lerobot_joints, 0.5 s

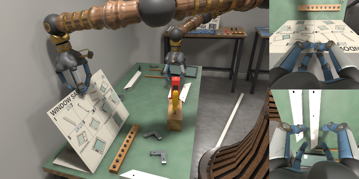R joints 30 66 -104 112 63 -86 117, 518 4 92, -1 0 -100, 86 -51 -1, 83, tips 0 -52 179, 51 0 179, 0 51 179, -51 0 179. L joints 58 88 -98 56 95 -94 -34, 713 637 257, -20 -5 -98, -83 54 14, 4, tips 0 12 177, 12 1 177, -2 -11 178, -12 -1 178. Torso joints 471. Base. Camera 83 1179 653, 48 -75 -46, -85 -52 -6
{"right_j1.pos": 29.6, "right_j2.pos": 66.4, "right_j3.pos": -104.4, "right_j4.pos": 112.2, "right_j5.pos": 62.9, "right_j6.pos": -86.5, "right_j7.pos": 117.2, "right_grip.pos": 43, "right_thumb_x.pos": 0.0, "right_thumb_y.pos": -51.6, "right_thumb_z.pos": 179.1, "right_index_x.pos": 51.5, "right_index_y.pos": 0.0, "right_index_z.pos": 178.9, "right_middle_x.pos": 0.0, "right_middle_y.pos": 51.5, "right_middle_z.pos": 178.9, "right_ring_x.pos": -51.5, "right_ring_y.pos": 0.0, "right_ring_z.pos": 178.9, "left_j1.pos": 57.7, "left_j2.pos": 88.2, "left_j3.pos": -97.7, "left_j4.pos": 56.2, "left_j5.pos": 95.4, "left_j6.pos": -93.8, "left_j7.pos": -34.3, "left_grip.pos": 2, "left_thumb_x.pos": 0.0, "left_thumb_y.pos": 12.1, "left_thumb_z.pos": 176.5, "left_index_x.pos": 12.3, "left_index_y.pos": 0.9, "left_index_z.pos": 177.2, "left_middle_x.pos": -1.5, "left_middle_y.pos": -11.4, "left_middle_z.pos": 178.3, "left_ring_x.pos": -12.2, "left_ring_y.pos": -0.6, "left_ring_z.pos": 178.1, "t1.pos": 471.2, "forward.pos": 0.0, "left.pos": 0.0, "turn_left.pos": 0.0}

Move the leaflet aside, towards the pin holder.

{"right_j1.pos": 29.5, "right_j2.pos": 66.4, "right_j3.pos": -104.4, "right_j4.pos": 112.2, "right_j5.pos": 62.9, "right_j6.pos": -86.5, "right_j7.pos": 117.2, "right_grip.pos": 43, "right_thumb_x.pos": 0.0, "right_thumb_y.pos": -51.6, "right_thumb_z.pos": 178.7, "right_index_x.pos": 52.0, "right_index_y.pos": 0.0, "right_index_z.pos": 179.4, "right_middle_x.pos": 0.0, "right_middle_y.pos": 51.9, "right_middle_z.pos": 179.4, "right_ring_x.pos": -52.0, "right_ring_y.pos": 0.0, "right_ring_z.pos": 179.4, "left_j1.pos": 55.9, "left_j2.pos": 87.6, "left_j3.pos": -97.6, "left_j4.pos": 53.2, "left_j5.pos": 94.5, "left_j6.pos": -93.1, "left_j7.pos": -35.4, "left_grip.pos": 0, "left_thumb_x.pos": -2.0, "left_thumb_y.pos": 5.1, "left_thumb_z.pos": 173.5, "left_index_x.pos": -1.9, "left_index_y.pos": -9.3, "left_index_z.pos": 168.3, "left_middle_x.pos": 0.3, "left_middle_y.pos": 10.5, "left_middle_z.pos": 164.4, "left_ring_x.pos": 9.6, "left_ring_y.pos": 2.3, "left_ring_z.pos": 164.2, "t1.pos": 471.1, "forward.pos": 0.1, "left.pos": 0.1, "turn_left.pos": 0.0}
